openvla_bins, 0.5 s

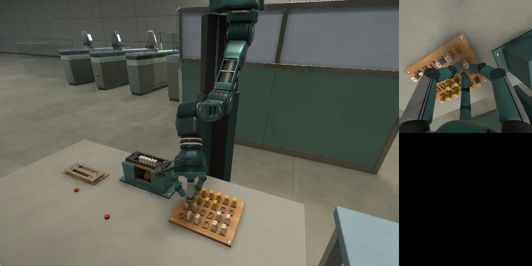R -33 184 589, -8 89 46, -9 -46 88, 19, tips 0 -18 153, 16 9 153, -15 9 152. Base. Camera 486, 2 -90 -43

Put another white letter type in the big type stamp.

128 143 135 128 128 128 32 128 128 128 128 128 128 128 128 128 128 128 128
